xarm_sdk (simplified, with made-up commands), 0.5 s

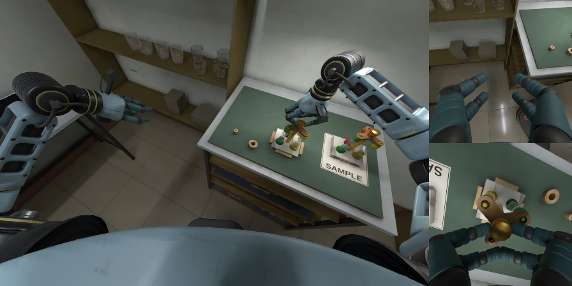R 503 -292 130, 1 3 -100, 4 100 3, 20, tips 19 -18 108, 19 19 109, -19 5 102, -19 -5 102. L 461 277 203, 58 -34 -75, -50 -86 0, 43, tips 19 29 131, 19 -30 131, -19 -29 131, -19 29 131. Base. Camera 123 3 553, 54 3 -84, 6 -100 0
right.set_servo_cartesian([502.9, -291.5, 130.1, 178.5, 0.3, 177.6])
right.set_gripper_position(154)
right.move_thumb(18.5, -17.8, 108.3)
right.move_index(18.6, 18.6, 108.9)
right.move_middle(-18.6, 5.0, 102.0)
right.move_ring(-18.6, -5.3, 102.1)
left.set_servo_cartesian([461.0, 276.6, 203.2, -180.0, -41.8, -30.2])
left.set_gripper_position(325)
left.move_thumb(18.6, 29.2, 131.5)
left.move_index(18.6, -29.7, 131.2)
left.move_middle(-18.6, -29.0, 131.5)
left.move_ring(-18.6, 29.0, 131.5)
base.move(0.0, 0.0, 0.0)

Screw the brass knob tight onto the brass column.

right.set_servo_cartesian([502.9, -289.7, 130.4, 178.5, 0.2, 182.1])
right.set_gripper_position(43)
right.move_thumb(18.6, -1.6, 96.4)
right.move_index(18.6, -5.4, 87.6)
right.move_middle(-18.6, -2.9, 94.9)
right.move_ring(-18.6, 2.6, 95.0)
left.set_servo_cartesian([461.2, 277.1, 202.9, -180.0, -41.8, -30.2])
left.set_gripper_position(322)
left.move_thumb(18.6, 29.8, 131.4)
left.move_index(18.6, -29.5, 131.2)
left.move_middle(-18.6, -29.1, 131.4)
left.move_ring(-18.6, 29.0, 131.4)
